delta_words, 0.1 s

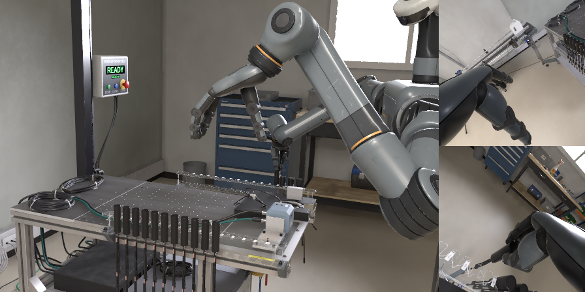R 259 480 1826, 2 100 0, 35 -1 94, 18, tips 17 28 123, 25 62 125, 6 62 124, -14 42 56. L 26 156 835, 0 100 0, 97 0 -23, 96, tips 17 13 122, 29 -106 123, 6 -107 125, -18 -107 121. Base. Camera 570, 1 21 98, 100 -3 0

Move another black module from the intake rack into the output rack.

R left 2 down 26 near 4 tipaway 0 close 15t504521493i499487496m500491496r500500500 L near 1
